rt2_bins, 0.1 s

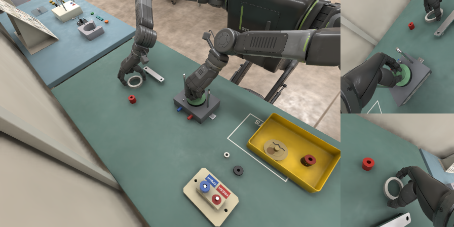R 561 -313 18, 0 0 -100, 82 -57 0, 81, tips 15 -1 124, 24 94 125, 7 95 125, -10 40 66, -21 39 60. L 469 -3 71, 0 1 -100, -94 35 0, 8, tips 15 -36 124, 23 -58 125, 6 -59 125, -10 -43 56, -22 -42 51. Base. Camera 795 287 606, -31 -47 -83, -71 69 -13

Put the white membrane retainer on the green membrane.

0 128 128 128 128 128 128 40 128 128 128 128 128 128 128 128 128 128 128 128 128 128 128 128 128 126 128 128 128 255 128 128 128 128 128 128 128 128 128 128 128 128 128 128 128 128 128 128
